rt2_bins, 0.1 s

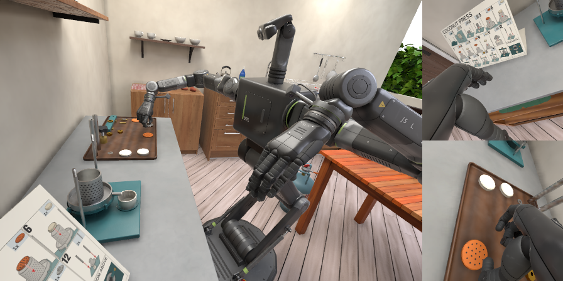R 382 -515 69, 0 1 -100, 58 81 1, 30, tips 16 16 107, 16 78 108, 6 44 74, -10 40 66, -21 39 60. L 343 365 295, 0 0 -100, -100 1 0, 96, tips 15 12 123, 21 -106 124, 4 -106 125, -13 -107 122, -28 -104 102. Base. Camera 657 587 535, -50 -76 -42, -86 49 13

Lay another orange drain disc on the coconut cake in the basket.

0 128 127 124 128 128 129 174 128 128 128 128 128 128 128 128 128 128 128 128 128 128 128 128 128 128 128 128 128 0 128 128 128 128 128 128 128 128 128 128 128 128 128 128 128 128 128 128
